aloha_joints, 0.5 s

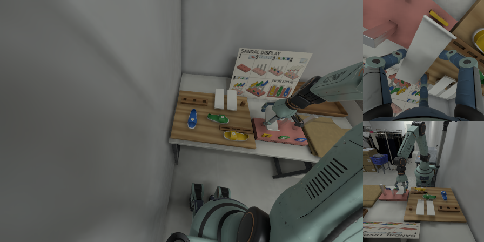R joints 26 21 105 16 35 -127, 459 -207 915, 20 0 -98, 1 100 0, 73, tips 0 -47 147, 36 23 146, -37 23 146. Torso joints 232. Base. Camera 42 219 1465, 52 7 -85, 13 -99 0
[0.455, 0.372, 1.837, 0.279, 0.619, -2.215, 0.51, 0.000, -0.047, 0.147, 0.036, 0.023, 0.146, -0.037, 0.023, 0.146, 0.232, 0.000, 0.000, 0.000]

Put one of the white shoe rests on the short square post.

[0.453, 0.393, 1.849, 0.289, 0.586, -2.219, 0.41, 0.000, -0.042, 0.146, 0.034, 0.020, 0.146, -0.035, 0.019, 0.146, 0.232, 0.000, 0.000, 0.000]
